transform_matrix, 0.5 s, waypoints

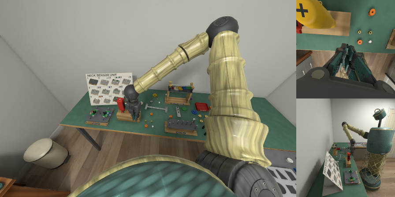R 546 -129 138, -1 -1 -100, -70 -71 2, 8. Base. Head -24 44. Camera 125 -35 726, 66 -30 -69, -41 -91 0
matrix: 0.709 -0.705 -0.012 0.546 -0.705 -0.709 -0.014 -0.129 0.001 0.019 -1.000 0.138; gripper: 0.008
base: 0.000 0.000 0.000
head: -0.426 0.766

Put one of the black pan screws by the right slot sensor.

matrix: 0.811 -0.585 -0.006 0.660 -0.585 -0.811 -0.006 0.038 -0.001 0.008 -1.000 0.138; gripper: 0.000
base: 0.000 0.000 -0.001
